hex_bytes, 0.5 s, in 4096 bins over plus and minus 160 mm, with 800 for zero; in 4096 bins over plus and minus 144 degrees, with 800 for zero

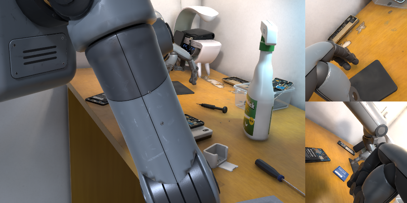R -2 264 945, 2 91 42, 4 -42 90, 0, tips 25 42 81, 23 47 124, 6 44 75, -13 40 67. L 98 346 1230, -1 100 1, -95 0 -32, 86, tips 17 5 124, 28 -98 125, 6 -98 124, -13 -40 67. Base. Camera 377, 1 32 95, 100 -4 0

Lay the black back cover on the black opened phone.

800800800800800800FFF8008008008008008008008008008008008007EC7FA8898008008001B4800800800800800800800800800800800800800800800
